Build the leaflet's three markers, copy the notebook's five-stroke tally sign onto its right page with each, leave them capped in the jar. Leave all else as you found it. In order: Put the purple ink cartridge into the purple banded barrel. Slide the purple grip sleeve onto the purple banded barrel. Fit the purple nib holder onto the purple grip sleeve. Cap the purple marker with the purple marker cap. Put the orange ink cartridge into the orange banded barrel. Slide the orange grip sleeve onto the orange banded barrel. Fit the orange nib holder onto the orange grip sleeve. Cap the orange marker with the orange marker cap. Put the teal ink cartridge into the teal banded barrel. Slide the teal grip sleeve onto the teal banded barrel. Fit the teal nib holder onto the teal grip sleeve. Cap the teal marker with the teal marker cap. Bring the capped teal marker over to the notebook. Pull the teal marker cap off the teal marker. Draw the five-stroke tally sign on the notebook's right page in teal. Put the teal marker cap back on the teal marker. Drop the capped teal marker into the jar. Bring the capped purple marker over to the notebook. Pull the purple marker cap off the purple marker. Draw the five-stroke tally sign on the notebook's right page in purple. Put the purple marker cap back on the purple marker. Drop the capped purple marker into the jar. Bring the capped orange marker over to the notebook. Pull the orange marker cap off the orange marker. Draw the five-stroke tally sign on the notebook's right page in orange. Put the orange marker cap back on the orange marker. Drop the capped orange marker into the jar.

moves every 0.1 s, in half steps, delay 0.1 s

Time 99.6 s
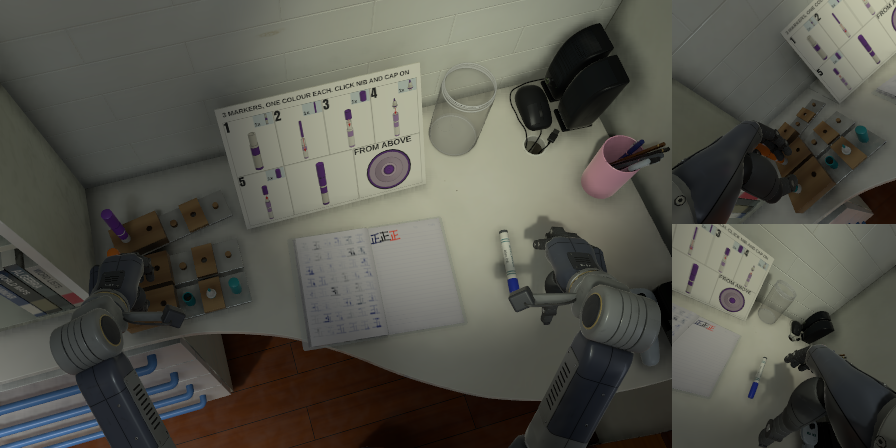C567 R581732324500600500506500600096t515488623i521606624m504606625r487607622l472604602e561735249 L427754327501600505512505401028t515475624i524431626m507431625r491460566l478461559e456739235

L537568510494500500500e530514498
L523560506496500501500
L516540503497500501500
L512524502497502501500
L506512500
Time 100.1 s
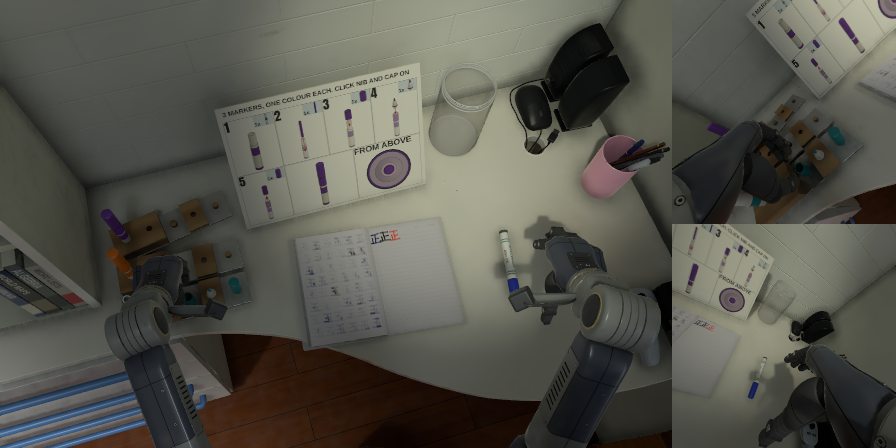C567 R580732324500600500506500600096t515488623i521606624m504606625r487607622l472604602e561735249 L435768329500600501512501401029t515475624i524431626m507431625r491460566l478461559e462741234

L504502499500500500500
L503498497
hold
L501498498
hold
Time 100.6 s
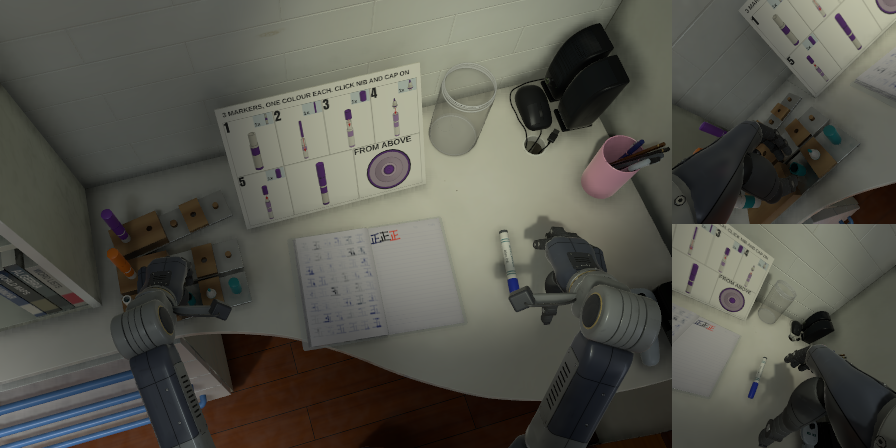C567 R580732324500600500506500600096t515488623i521606624m504606625r487607622l472604602e561735249 L435769329500600500511500401029t515475624i524431626m507431625r491460566l478461559e463741234

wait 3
L501510496
L503520497
L503526499
L503524499
L503514497
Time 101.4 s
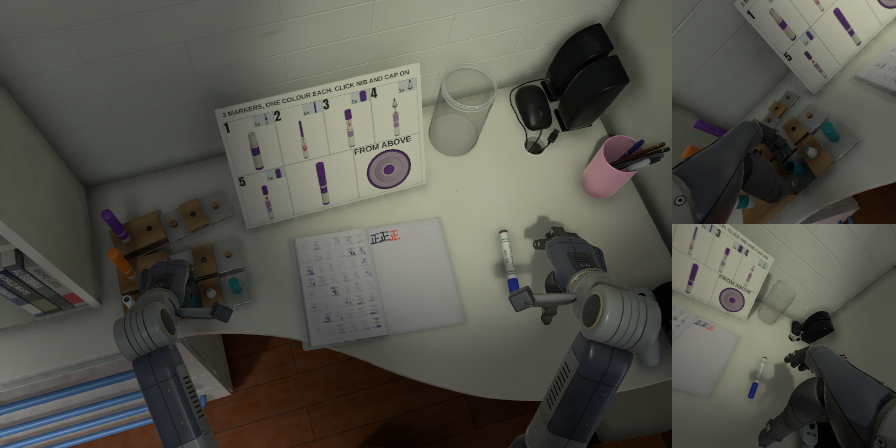C567 R580732324500600500506500600096t515488623i521606624m504606625r487607622l472604602e561735249 L435773329500600500511500401029t515475624i524431626m507431625r491460566l478461559e464742234

hold
hold
Lt500495500i500506500m500504500
Lt500494500m500505500
Li500507500m500505500
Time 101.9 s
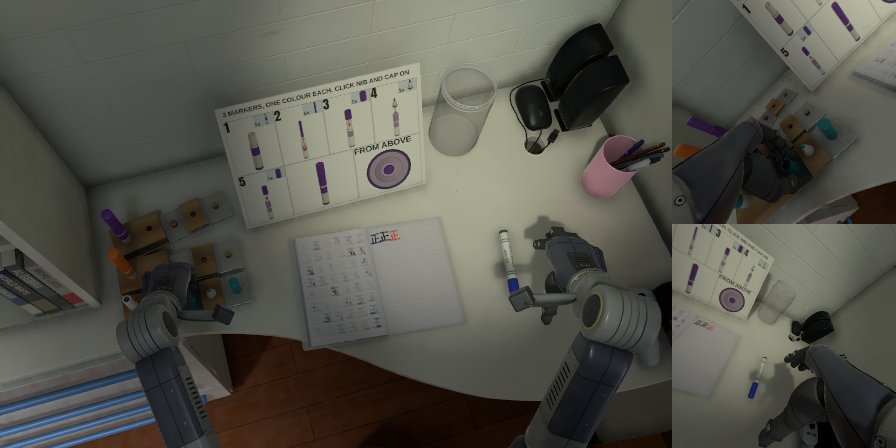C567 R580732324500600500506500600096t515488623i521606624m504606625r487607622l472604602e561735249 L436775329500600500511500401024t515473624i524434626m507433625r491460566l478461559e465742234

L501498498t500495500i500507500m500505500
Lt500496500i500507500m500505500
Lt500496500i500507499m500505500
Lt500501500i500502499m500505500
Lt501497499i499504499m500501500
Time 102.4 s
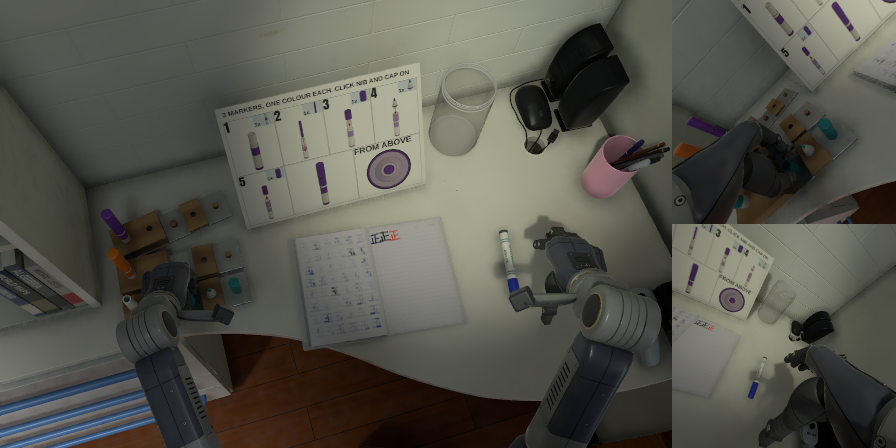C567 R580732324500600500506500600096t515488623i521606624m504606625r487607622l472604602e561735249 L436775329500600500511500401012t515469625i525442626m507440626r491460566l478461559e465742234

Lt501493498i499504499m500501499r500500498l501500499
Lr500500497l501500498
hold
Lr500500497l500500497
hold
hold
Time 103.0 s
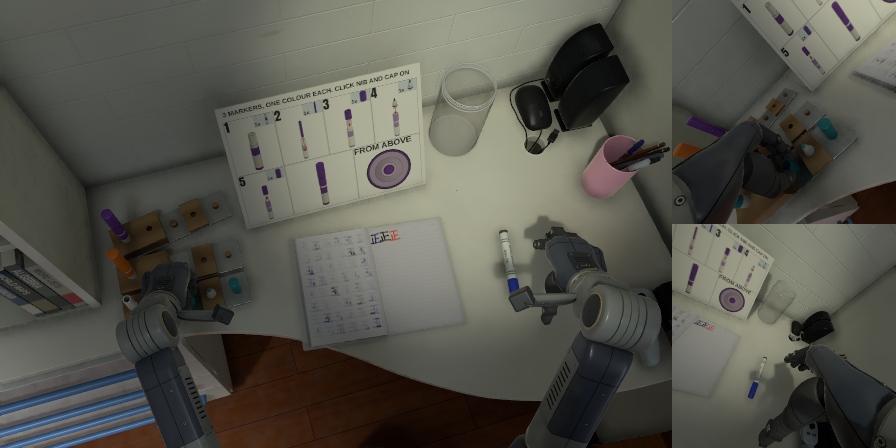C567 R580732324500600500506500600096t515488623i521606624m504606625r487607622l472604602e561735249 L436775329500600500511500401012t515468624i525442626m507441625r491460562l479461556e465742234

L501482498r499499499l500499499
L499464497
L491440497
L483422494e451480507
L475410492e440474509
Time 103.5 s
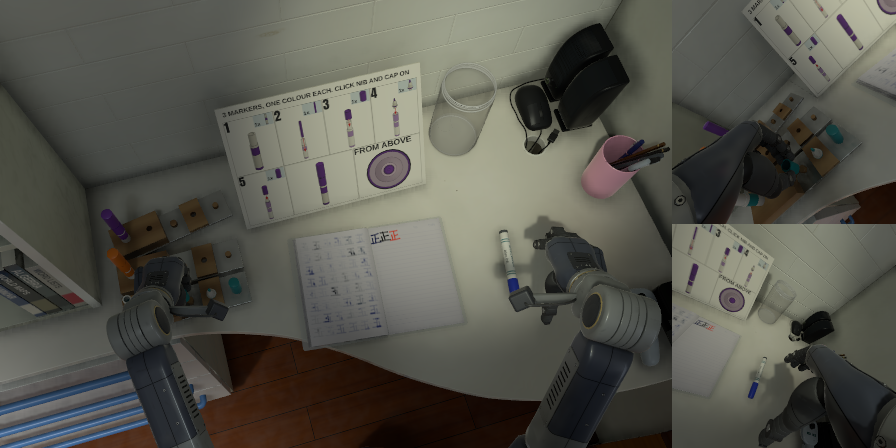C567 R580732324500600500506500600096t515488623i521606624m504606625r487607622l472604602e561735249 L434766329500600500511500401012t515468624i525442626m507440625r490459561l478460555e462741235

L468410487e441470512
L449434483e449470506
L429464478e458472499
L433486480e470480496
L453494484
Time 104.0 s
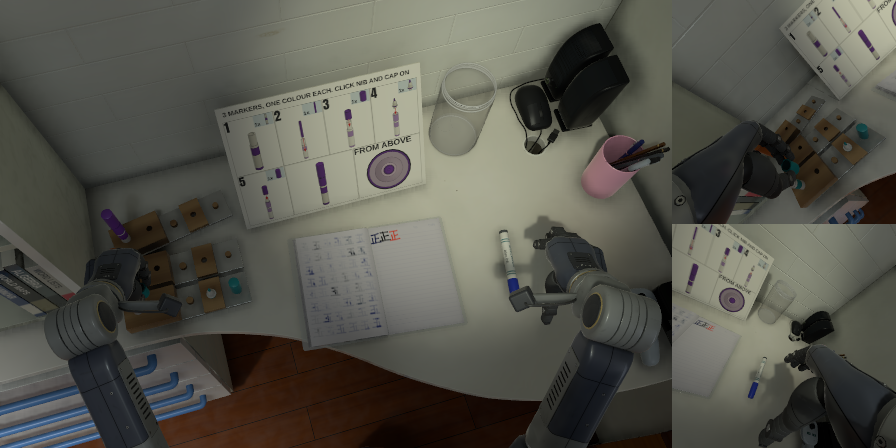C567 R580732324500600500506500600096t515488623i521606624m504606625r487607622l472604602e561735249 L419749325500600500511500401012t515468624i525442626m507440625r490459561l478460555e447733236

L472498490
L487498496
L497498497
hold
hold
hold
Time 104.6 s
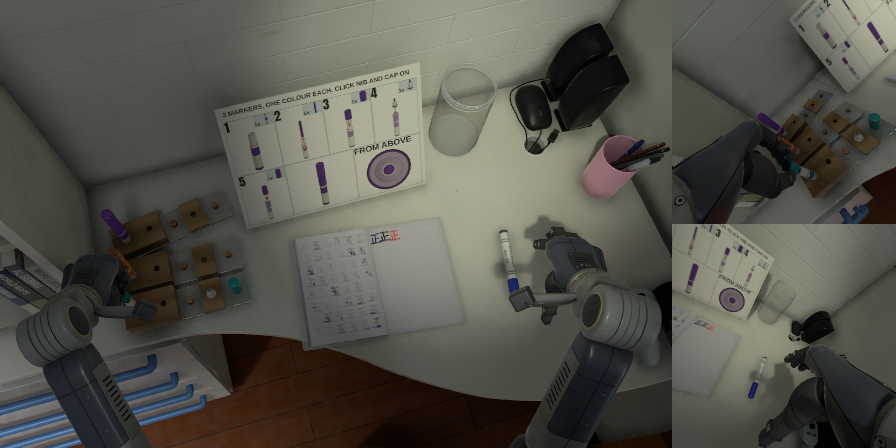C567 R580732324500600500506500600096t515488623i521606624m504606625r487607622l472604602e561735249 L414749323500600500511500401012t515468624i525442626m507440625r490459561l478460555e445732235

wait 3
L501504496501500498500
L501510496502500494500
L503512499
L503514499
L503520499
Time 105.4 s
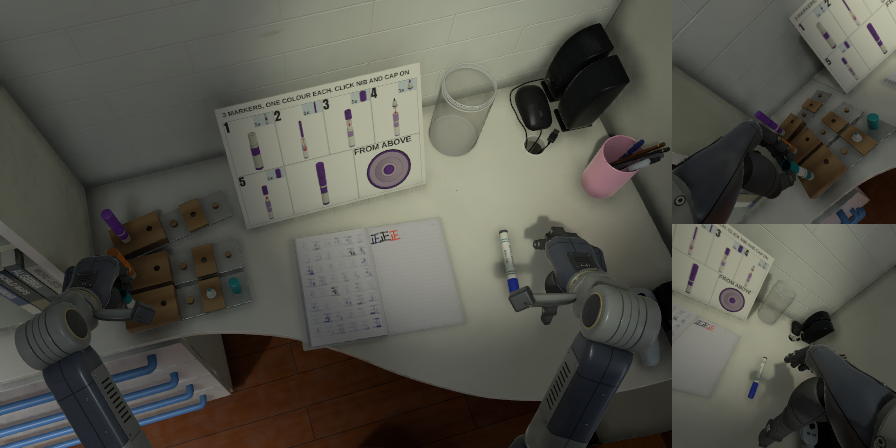C567 R580732324500600500506500600096t515488623i521606624m504606625r487607622l472604602e561735249 L415752323503600501511500401012t515468624i525442626m507440625r490459561l478460555e446733235

L501522496
L501524496
L501522498t501496499i499503499
L501512498t500499500i500501500m500501500
Lt500501500i500499500m500499500
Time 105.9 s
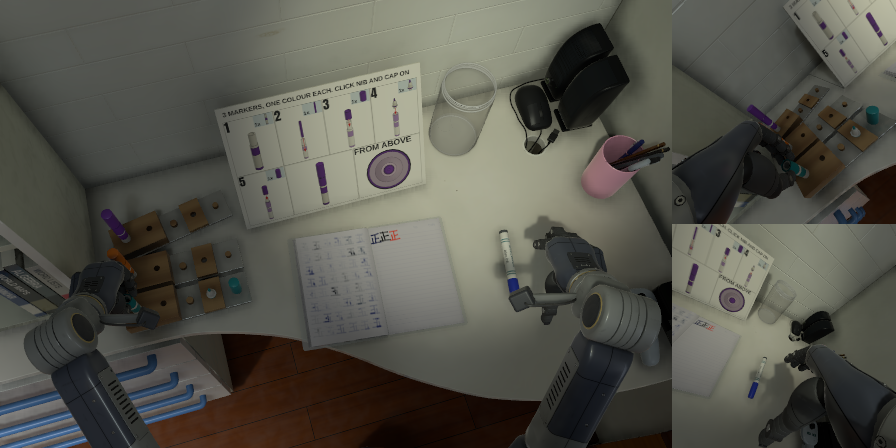C567 R580732324500600500506500600096t515488623i521606624m504606625r487607622l472604602e561735249 L414758323503600501511500401012t515468624i524442626m507441625r490459561l478460555e449735235

Lt500502500i500498500m500498500
L503498499t500503500i500496500m500496500
Lt500504500i500495500m500495500
Lt500506500i500490499m500493500r500500502l500500502
Lt501504500i499492499
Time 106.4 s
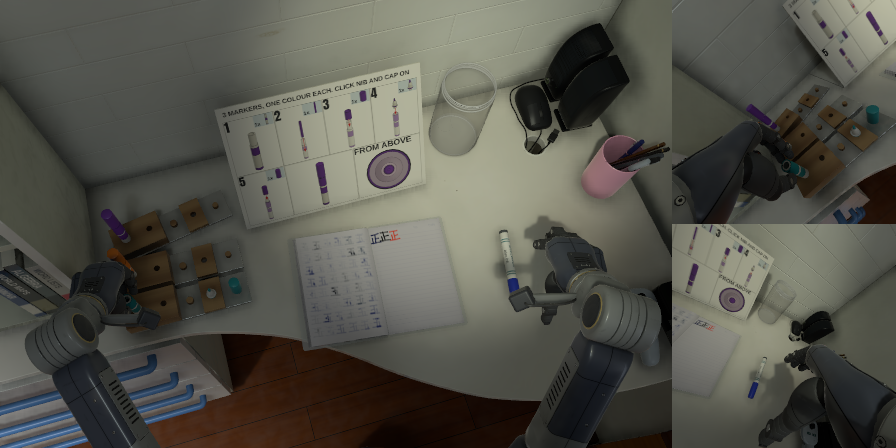C567 R580732324500600500506500600096t515488623i521606624m504606625r487607622l472604602e561735249 L414758323503600501511500401021t514473625i525437626m507436625r490459561l478460555e450735235

Lt501502500r500500502
Li499499500r500500502l500500502
Lr500500502
Lr500500502
Lr500500502l501501501
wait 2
L501484498
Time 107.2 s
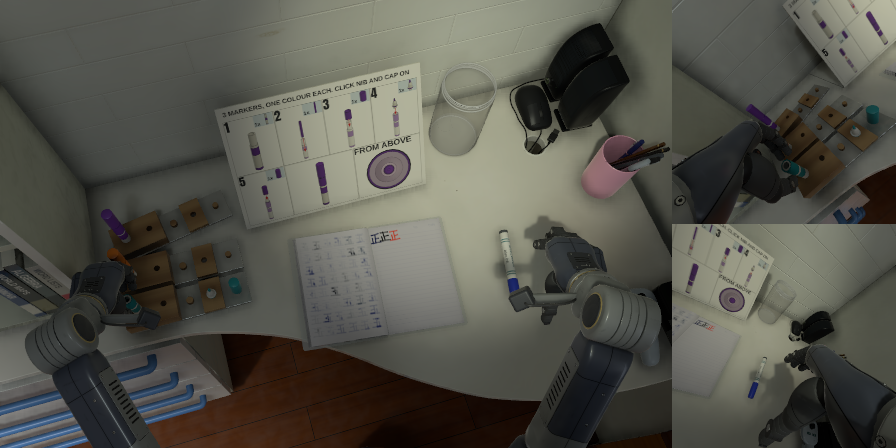C567 R580732324500600500506500600096t515488623i521606624m504606625r487607622l472604602e561735249 L414758323503600501511500401029t515476625i523431625m507432625r490460566l479460559e450735235

L507474498t500496500i500504500m500503500
L537478508t500494499i500502499m499503499r500500499
L570492517499500502500t500497500i500503500m500503500r500501500e518512504
L589500523t500496499m500502499r500500499e528518505
L593506525499500502500t500501500m500500501r500500501e534518507
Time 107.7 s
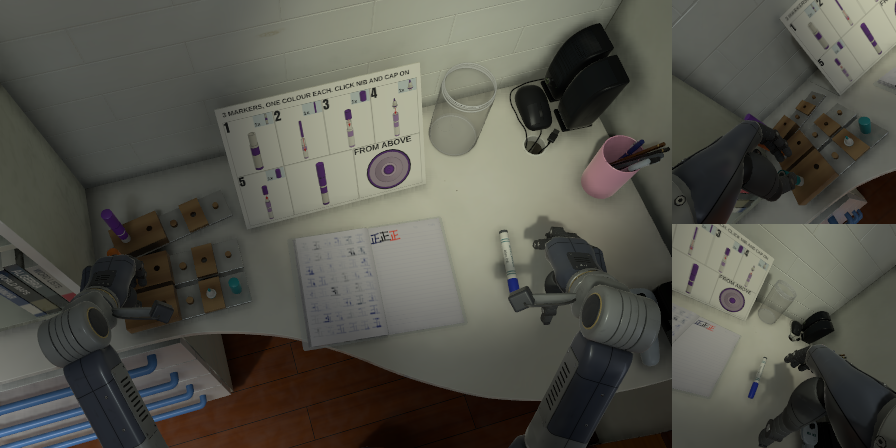C567 R580732324500600500506500600096t515488623i521606624m504606625r487607622l472604602e561736249 L422755325502600501511500401022t515471624i523434625m506434625r490460566l479461559e451736235

L585526522499500502500e540520505
L573544520e544522500
L554544514499500502500e539518498
L535534508m500500499e527512496
L520520503
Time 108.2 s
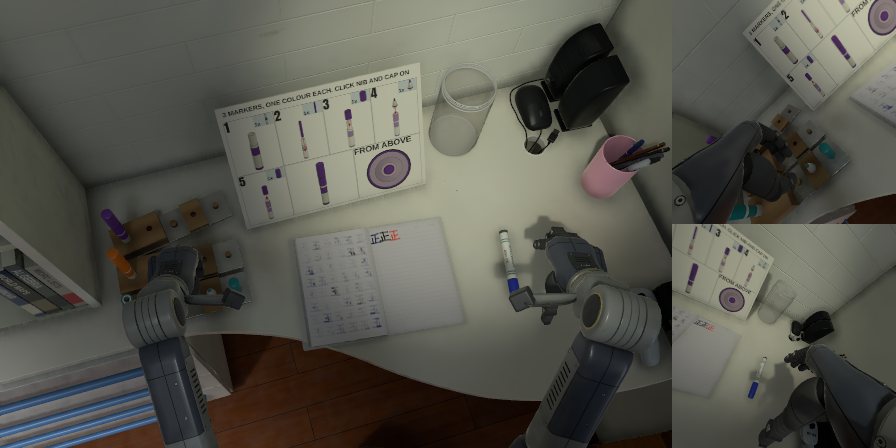C567 R580732324500600500506500600096t515488623i521606624m504606625r487607622l472604602e561735249 L443764332500600500512500401022t515472624i523435626m506434626r490460566l479461559e463741236

L511510499
L504504499
hold
hold
hold
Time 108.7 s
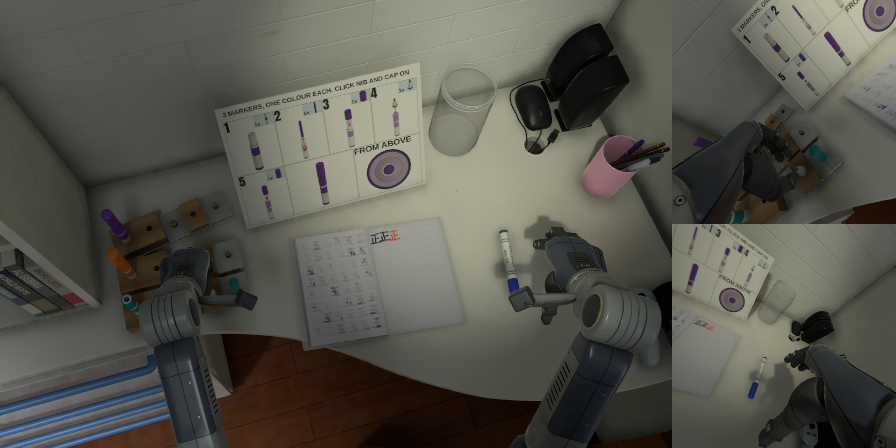C567 R580732324500600500506500600096t515488623i521606624m504606625r487607622l472604602e561736249 L445766332500600500512500401022t515472624i523435626m506434625r490460566l479461559e464742236

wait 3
L501510498
L501522498
L503528497
L503528499
L501528498
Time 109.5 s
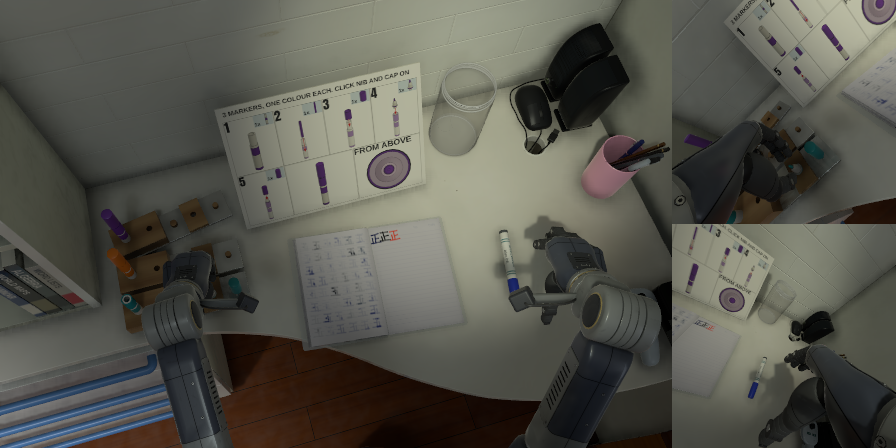C567 R580732324500600500506500600096t515488623i521606624m504606625r487607622l472604602e561736249 L445771332500600500511500401022t515472624i523435626m506434625r490460566l479461559e466743235

L501524496
L501514496
L503504499
hold
Lt500496500i500505500m500503500
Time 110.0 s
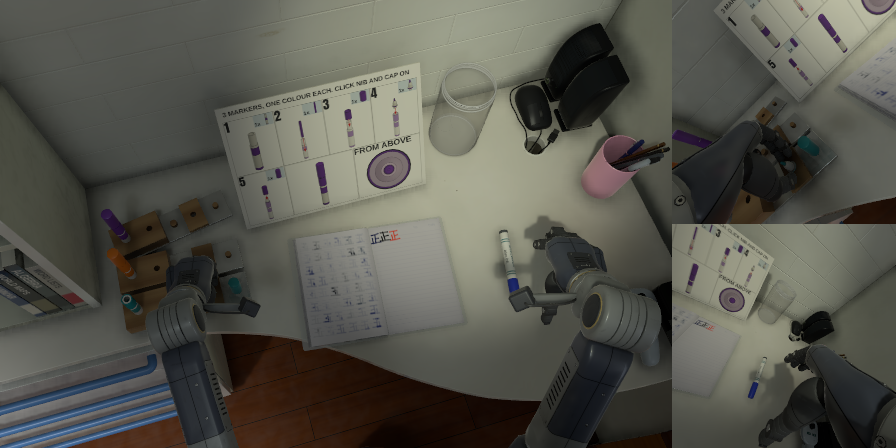C567 R580732324500600500506500600096t515488623i521606624m504606625r487607622l472604602e561736249 L445776332500600500512500401022t515472624i523435626m506434625r490460566l479461559e469743234

Lm500504500
Lt500496500i500506500m500504500
Lt500496500i500506500m500504500
Lt500496500i500506500m500504500
Lt500496500i500506499m500504500
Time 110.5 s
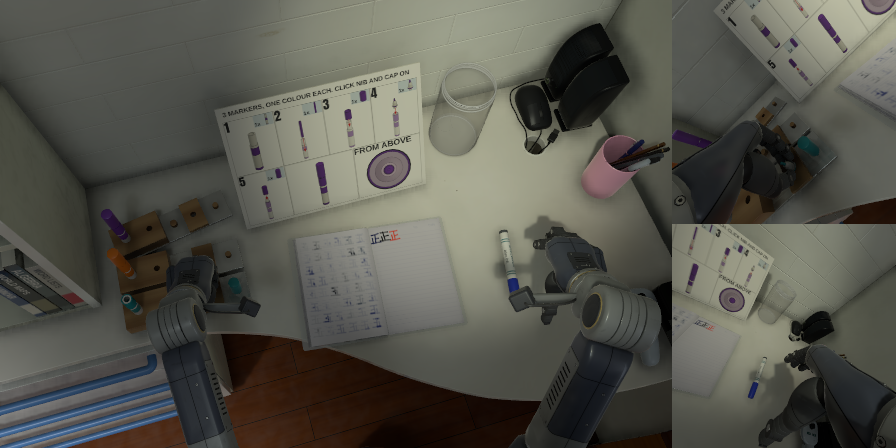C567 R580732324500600500506500600096t515488623i521606624m504606625r487607622l472604602e561736249 L445776332500600500512500401011t515467624i523442626m506440625r490460566l479461559e469743235

Lt500496500i500506499m500504500
Lt500501500i500501499m500504500
Lm500504501
Lm500505500
Lt500497500m500500499
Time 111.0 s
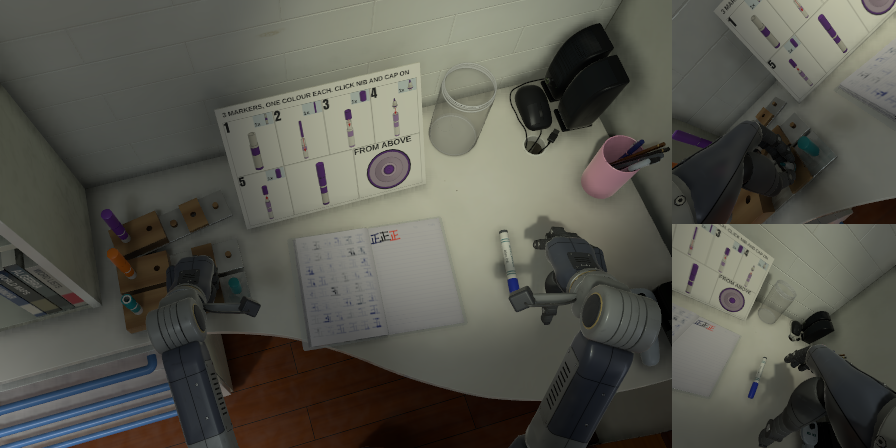C567 R580732324500600500506500600096t515488623i521606624m504606625r487607622l472604602e561736249 L445776332500600500512500401007t515467625i524445625m506445626r490460566l479461559e469743235

Lt501492498i499502499m500501498r500500498
Lm500500499r500500497l500500497
Lt500495499
Li500504499r500500497
L501498498m500502499l500499498
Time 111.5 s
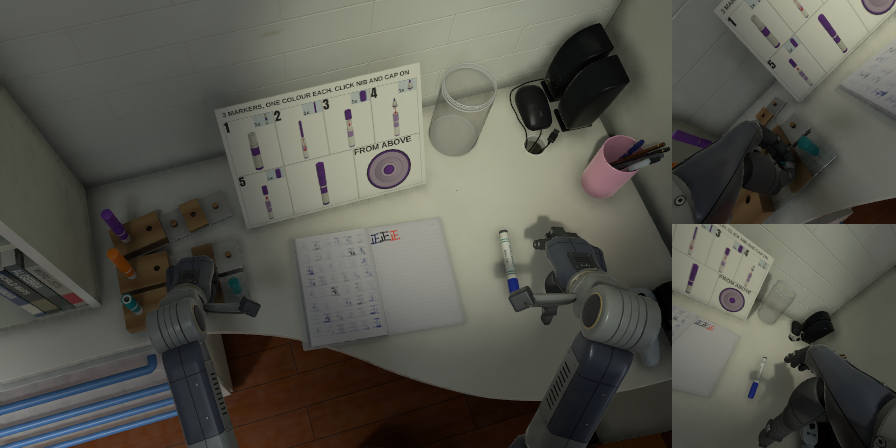C567 R580732324500600500506500600096t515488623i521606624m504606625r487607622l472604602e561736249 L445776332500600500512500401005t515465624i523444625m506445625r490460564l479461557e469743235

Lr500499498
hold
hold
hold
Lt501495498r500499499
hold
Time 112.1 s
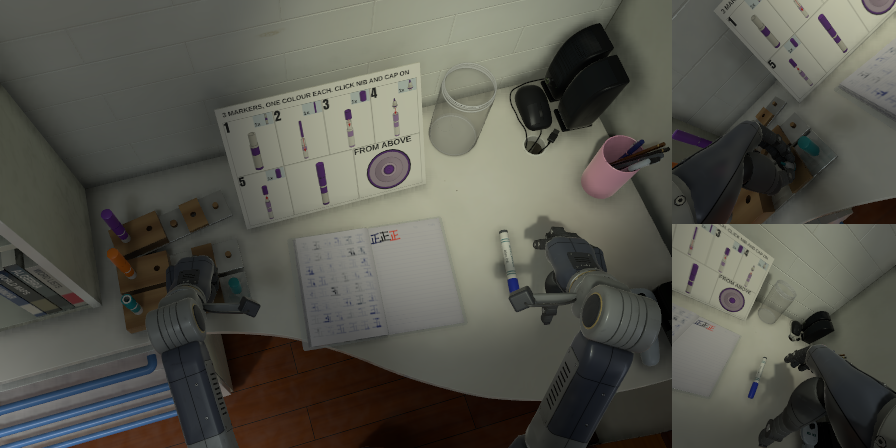C567 R580732324500600500506500600096t515488623i521606624m504606625r487607622l472604602e561736249 L445776332500600500512500401005t514465625i524445625m506445625r490459561l478460555e469743235

hold
L501478498r500500499l501500499
L499454497
L487438496
L475428492t501495499e453482508
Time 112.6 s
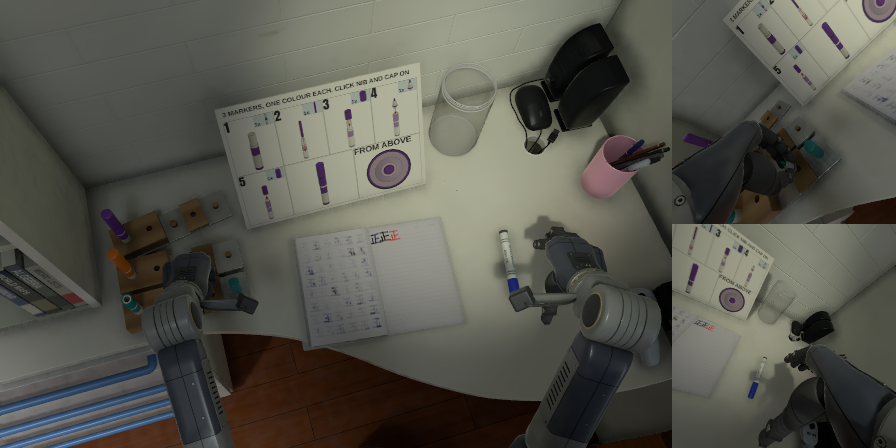C567 R580732324500600500506500600096t515488623i521606624m504606625r487607622l472604602e561736249 L444770332500600500512500401004t515465624i524445625m506445625r490459560l479460554e467743235

L466422489r500500499e444478509
L460422487e444474509
L447438482e450474504
L429458478e456476498
L420478475e464480494
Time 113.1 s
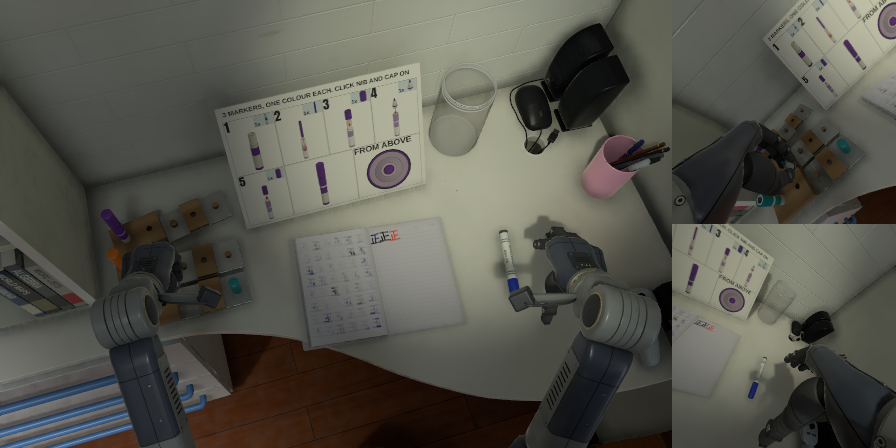C567 R580732324500600500506500600096t515488623i521606624m504606625r487607622l472604602e561735249 L432751328500600500512500401004t515465624i524445625m506445625r490459559l479460554e454737237

L420492475e471482492
L437498479e479488493
L458498486e485492495
L476498490e491494497
L489498494
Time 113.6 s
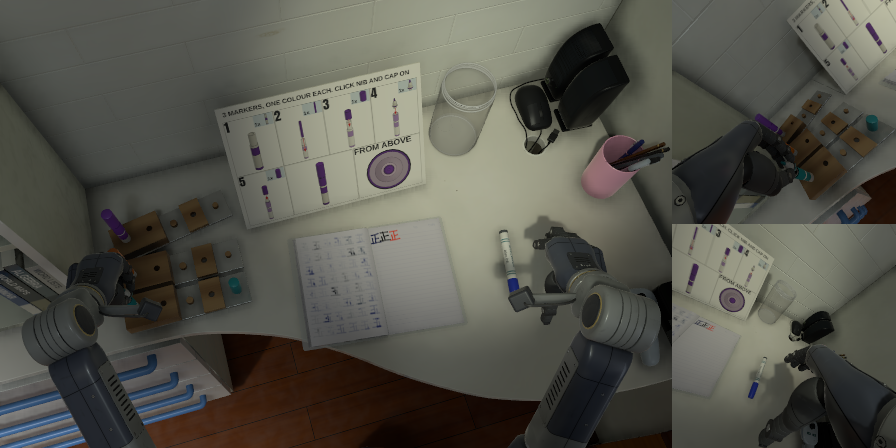C567 R580732324500600500506500600096t515488623i521606624m504606625r487607622l472604602e561736249 L415750324500600500512500401004t515465624i524445625m506445625r490459559l479460554e446733236

L497498497
hold
hold
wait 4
L503502497505500497500
L503504497506500494500
